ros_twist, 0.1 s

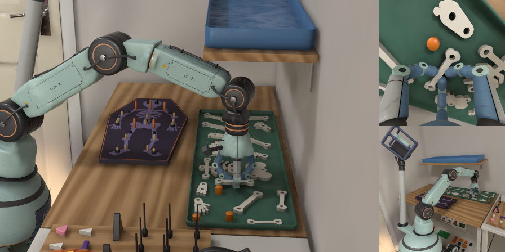R 614 -160 12, 0 0 -100, -5 100 0, 14, tips 0 -17 132, 12 8 132, -12 8 132. Base. Camera 564 -1535 745, -5 92 -38, 100 5 1

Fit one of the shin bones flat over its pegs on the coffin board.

twist: {linear: {x: -0.083, y: 0.074, z: 0.052}, angular: {x: 0.00, y: 0.00, z: 0.46}}
gripper: {position: 0.013}
thumb: {thumb_x: 0.000, thumb_y: 0.000, thumb_z: 0.000}
index: {index_x: 0.000, index_y: 0.000, index_z: 0.000}
middle: {middle_x: 0.000, middle_y: 0.000, middle_z: 0.000}
cmd_vel: {linear: {x: 0.000, y: 0.000}, angular: {z: 0.00}}
